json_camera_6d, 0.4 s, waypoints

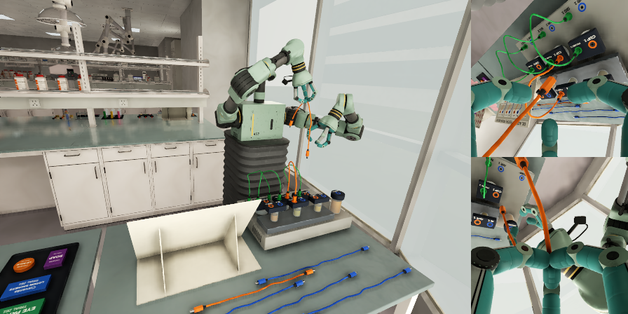R 342 -262 1092, 37 83 42, 88 -45 12, 0, tips 0 -8 133, 7 4 133, -5 5 132. L 383 -64 1115, -55 83 12, 78 46 42, 40, tips 0 28 133, 24 -14 133, -25 -14 133. Base. Camera 658, 4 -94 -33
{"right": {"position": [0.342, -0.262, 1.092], "rotation": [-0.292, -0.327, 0.899, 0.882, -0.454, 0.121], "gripper": 0.000, "thumb": [0.000, -0.008, 0.133], "index": [0.007, 0.004, 0.133], "middle": [-0.005, 0.005, 0.132]}, "left": {"position": [0.383, -0.064, 1.115], "rotation": [-0.295, -0.326, 0.898, 0.780, 0.462, 0.423], "gripper": 0.040, "thumb": [0.000, 0.028, 0.133], "index": [0.024, -0.014, 0.133], "middle": [-0.025, -0.014, 0.133]}, "base": [0.000, 0.000, 0.000]}

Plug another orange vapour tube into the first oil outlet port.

{"right": {"position": [0.342, -0.262, 1.091], "rotation": [-0.292, -0.327, 0.899, 0.882, -0.455, 0.121], "gripper": 0.012, "thumb": [0.000, 0.009, 0.118], "index": [-0.015, -0.009, 0.110], "middle": [0.014, -0.008, 0.110]}, "left": {"position": [0.384, -0.064, 1.115], "rotation": [-0.295, -0.326, 0.898, 0.780, 0.460, 0.423], "gripper": 0.040, "thumb": [0.000, 0.028, 0.133], "index": [0.024, -0.014, 0.133], "middle": [-0.025, -0.014, 0.133]}, "base": [0.000, 0.000, 0.000]}
